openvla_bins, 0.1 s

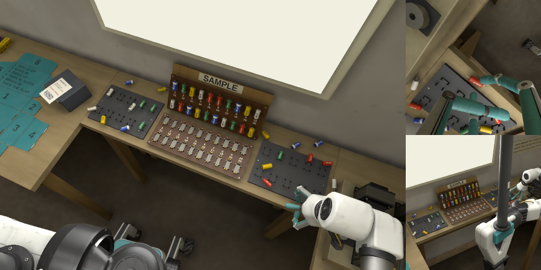R 301 222 825, 7 21 98, -99 -14 10, 49, tips 0 53 154, 17 10 199, -17 10 199. Base. Camera 873, -2 -47 -88

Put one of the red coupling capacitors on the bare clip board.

128 128 133 128 127 126 71 128 128 128 128 128 128 128 128 128 128 128 128
